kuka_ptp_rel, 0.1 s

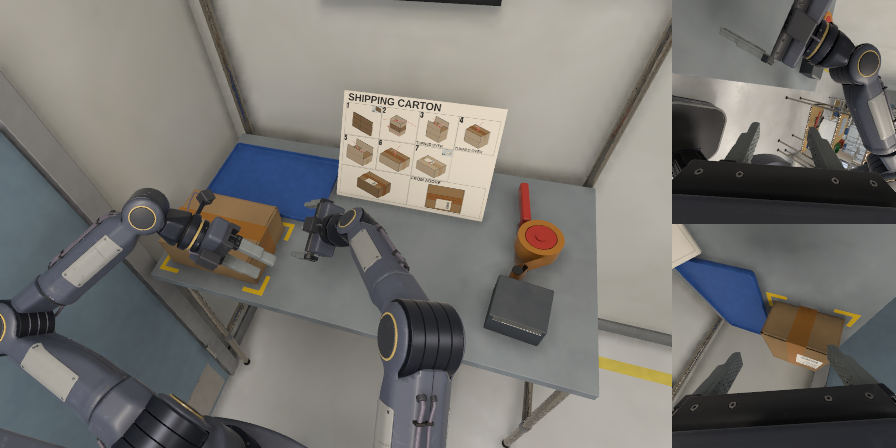R joints -29 67 6 62 33 33 71, 557 274 1029, 12 78 -61, -90 -18 -40, 110. L joints 88 59 117 111 -37 72 49, 384 235 1150, 26 -72 -64, 22 -60 77, 61. Torso joints 569. Base. Camera 122 -166 1832, 48 37 -79, 50 -86 -10

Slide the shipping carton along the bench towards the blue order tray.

END
